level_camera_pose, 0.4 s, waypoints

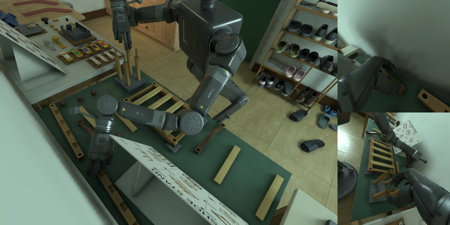R -178 433 812, 0 100 0, 28 0 -96, 34, tips 15 22 124, 24 71 125, 6 72 125, -10 40 66, -22 39 60. L -228 597 252, -28 91 -30, -22 24 94, 34, tips 15 -22 125, 24 -72 126, 7 -71 125, -10 -40 66, -22 -39 59. Base. Camera 635, 5 75 66, 100 -7 0
R456608453500600500528500404034t500500500i500500500m500500500r500500500l500500500 L443649313472591470478524594034t500500500i500500500m500500500r500500500l500500500 B500500500

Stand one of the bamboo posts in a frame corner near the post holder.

R455608453500600500528500404034i500499500m500501500 L435650323471591471480524595039t499504500i500500499
